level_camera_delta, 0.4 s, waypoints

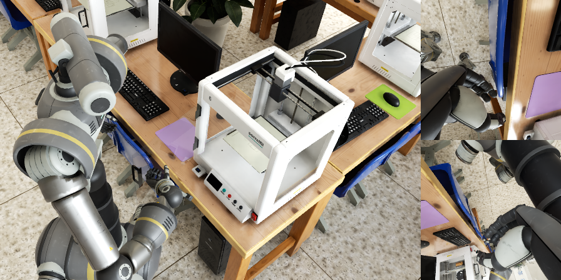R -82 1211 897, 5 6 100, -64 77 -1, 23, tips 12 21 104, 17 57 105, 4 58 105, -10 58 102, -23 60 91. L -320 1353 1248, 97 13 -18, 13 -99 -2, 26, tips 13 -20 104, 18 -59 105, 3 -59 105, -10 -59 102, -23 -61 92. Camera 1472, 6 75 66, 100 -8 0

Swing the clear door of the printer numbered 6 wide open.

R456500565496486467499t500501500i500500500m500500500r500500500l500500500 L500500500500500500501t500500500i500500500m500500500r500500500l500500500
